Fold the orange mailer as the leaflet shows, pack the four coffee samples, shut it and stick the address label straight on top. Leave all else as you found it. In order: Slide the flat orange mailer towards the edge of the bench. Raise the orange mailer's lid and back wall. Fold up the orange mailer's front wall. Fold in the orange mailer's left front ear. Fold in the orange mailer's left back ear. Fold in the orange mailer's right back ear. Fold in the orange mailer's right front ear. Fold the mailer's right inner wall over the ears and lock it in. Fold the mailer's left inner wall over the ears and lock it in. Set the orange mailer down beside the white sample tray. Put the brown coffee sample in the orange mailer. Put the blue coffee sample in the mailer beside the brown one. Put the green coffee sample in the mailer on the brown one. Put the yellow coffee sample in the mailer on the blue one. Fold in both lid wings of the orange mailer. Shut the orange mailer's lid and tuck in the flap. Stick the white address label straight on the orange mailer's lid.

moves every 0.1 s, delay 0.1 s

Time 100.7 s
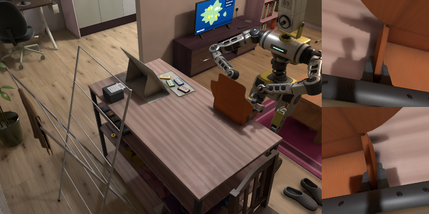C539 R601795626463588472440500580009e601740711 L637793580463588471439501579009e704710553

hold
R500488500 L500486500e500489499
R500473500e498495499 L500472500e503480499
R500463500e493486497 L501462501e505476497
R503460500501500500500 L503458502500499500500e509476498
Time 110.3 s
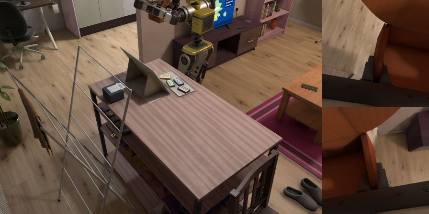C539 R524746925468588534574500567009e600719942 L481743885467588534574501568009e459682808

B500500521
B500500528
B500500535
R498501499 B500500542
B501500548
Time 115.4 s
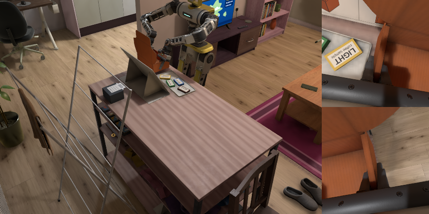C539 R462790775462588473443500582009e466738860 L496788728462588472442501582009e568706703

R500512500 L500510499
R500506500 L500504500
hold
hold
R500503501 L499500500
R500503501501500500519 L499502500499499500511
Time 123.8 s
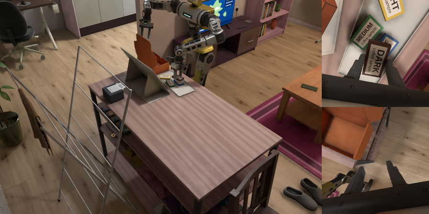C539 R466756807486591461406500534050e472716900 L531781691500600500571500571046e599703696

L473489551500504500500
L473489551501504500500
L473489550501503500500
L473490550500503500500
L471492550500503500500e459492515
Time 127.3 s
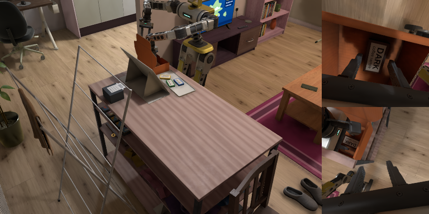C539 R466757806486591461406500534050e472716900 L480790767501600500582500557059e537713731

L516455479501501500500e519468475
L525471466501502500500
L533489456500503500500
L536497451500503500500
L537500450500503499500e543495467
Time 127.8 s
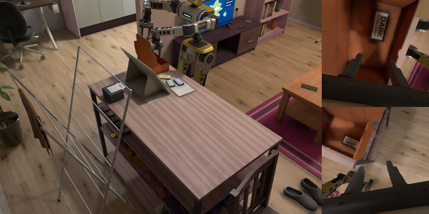C539 R466757806486591461406501534050e472716900 L492774750500600500584500555059e550700716

L537503451500502499500e543497472
L536505452500502500500e545501475
L536509452500503500500e545503479
L536512452500503499500e542505484
L535513452499503499500e543505487
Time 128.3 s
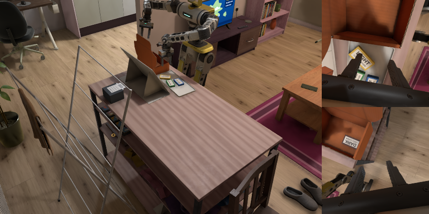C539 R466756806486591460406500534050e472716900 L513777724500600501586500550059e575700701

L535513452499503500500e542508490
L536514453500502500500e541507493
L534514454500502500500e536506496
L528511461500502500500
L521508471500502499500
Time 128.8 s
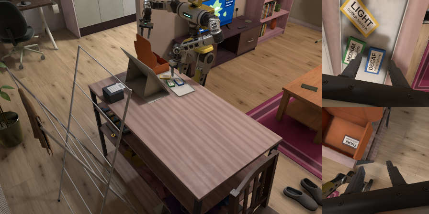C539 R466756806486591461406500534050e472716900 L531784698500600501589500546059e597703696

L512504485
L504501495
hold
hold
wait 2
L497512505
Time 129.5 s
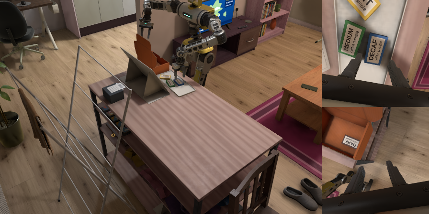C539 R466756807486591461406500534050e472716900 L536786692501600501589499545059e603705696

L496523508
L497524505
L499517502
L500509501
hold
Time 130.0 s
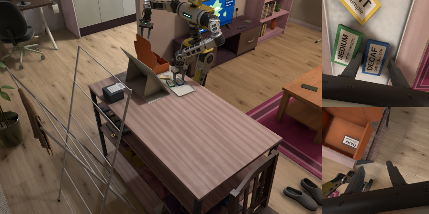C539 R466756806486591461406500534050e472716900 L535795694501600501589499545059e599708696

hold
L500500500500500500497
L500500500500500500496
L500500500500500500497
hold
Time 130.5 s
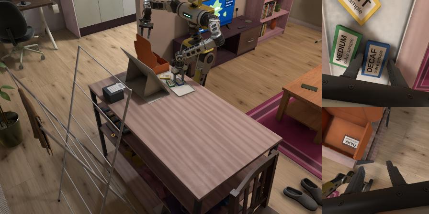C539 R466756806486591461406500534050e472716900 L535795694501600501589499545053e599709696

L500500500500500500497
hold
L500500499500500500497
hold
L500500500500500500497
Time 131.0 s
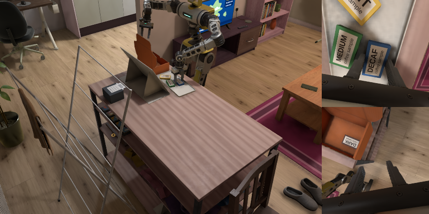C539 R466756807486591461406500534050e472716900 L535795694501600501589499545047e599709696

hold
hold
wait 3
L497482504
L493465510500499500500e503485500
L483464523500498500500e490482501
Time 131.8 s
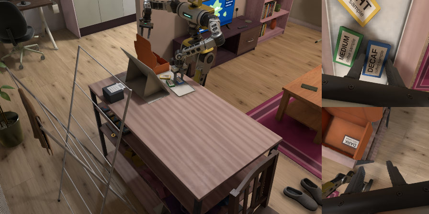C539 R466756806486591461406500534050e472716900 L534790695501600501589499545046e599708696

L472472536500497500500
L467477542500497500500
L466479544500496500500
L466482545500496500500e458489510
L465485546500496500500e457489513
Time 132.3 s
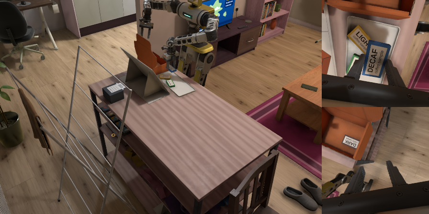C539 R466756806486591461406500534050e472716900 L518776716500600500586500551046e587701697

L465489546500497500500e456494516
L465494546500497500500e454499520
L465502545500496500500e454502524
L467512541501497501500e458507525
L478532528501498501500
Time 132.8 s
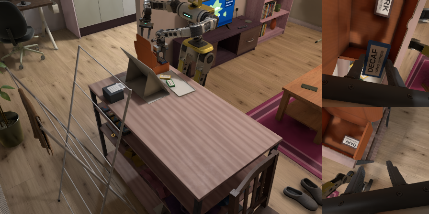C539 R466757807486591461406500534050e472716900 L497774743501600500582499557046e558699710

L490548513
L497547503
L499536500
L500522500
L501511500
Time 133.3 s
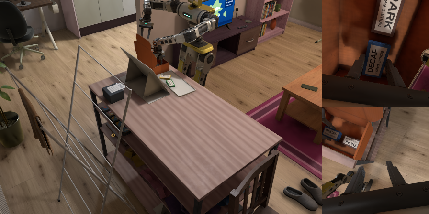C539 R466756806486591461406500534050e472716900 L494794747501600501582499557046e552710714

L500504499
L500501499500500500514
hold
hold
hold
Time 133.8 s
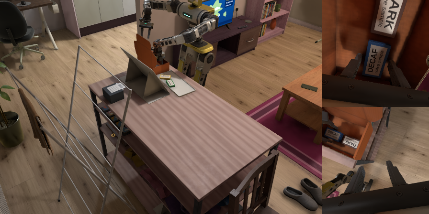C539 R466756807486591461406500534050e472716900 L494796746500600500582500557060e552712714

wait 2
L500481500e501485498
L502461499
L509451491500501500500
L520455482500503499500
L531471470500506500500
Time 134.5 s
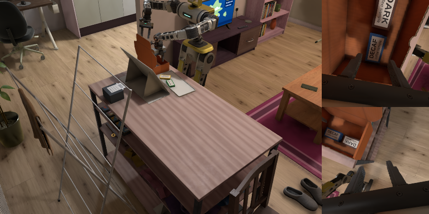C539 R466756807486591460406500534050e472716900 L497779744500600500583500556060e555703711

L538489460500508500500e546491475
L536502452500508499500e545497479
L528509447500508499500e540504484
L518514444500509500500e531508489
L511516442500509500500
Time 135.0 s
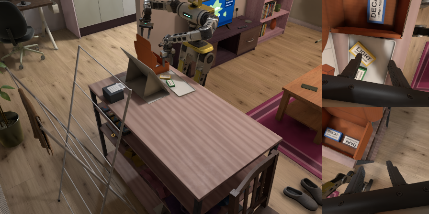C539 R466757807486591461406500534050e472716900 L514777719500600501590500544060e578699700

L509517441500508500500
L508517443499508500500
L507514452499507500500
L504510465500506500500
L501505481
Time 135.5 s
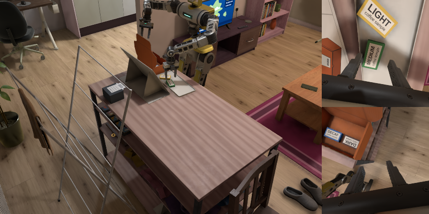C539 R466756806486591461406500534050e472716900 L519785689500600501596499529060e586707697

L500501494499501500500
hold
hold
hold
hold
L498512505e495503501
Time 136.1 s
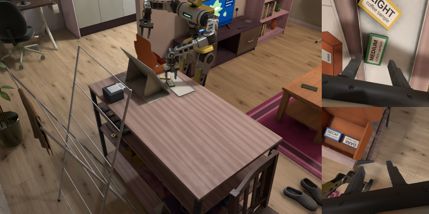C539 R466756806486591461406500534050e472716900 L519786687500600500596500528060e586707697

L497523508e493506502
L499524506
L500517501
L500509500
hold
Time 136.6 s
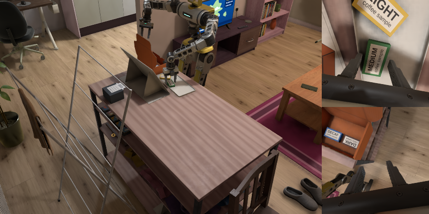C539 R466756806486591461406500534050e472716900 L518795689500600500596500529060e583710698

hold
L500500500500500500497
L500500500500500500496
L500500500500500500497
hold
L500500500500500500497
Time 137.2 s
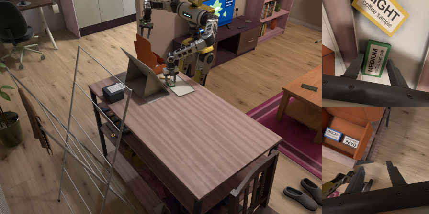C539 R466756807486591461406500534050e472716900 L518795690500600500596500528054e583710698

hold
L500500500500500500497
hold
L500500500500500500497
hold
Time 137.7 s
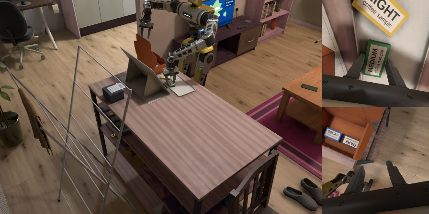C539 R466756807486591461406500534050e472716900 L518795690500600500596500528047e583711698

hold
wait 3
L500483504
L499467511
L498464526500497500500
L499470542500495500500e503482500
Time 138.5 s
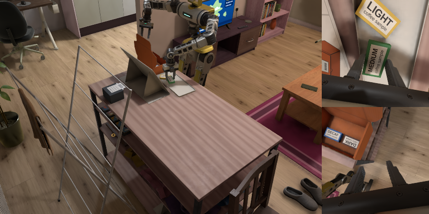C539 R466756806486591461406500534050e472716900 L518786693500600500596500529046e585707697

L498475550500494500500e496481502
L497479553500494499500
L493482554501494499500
L488485553501494500500
L479490549500494500500
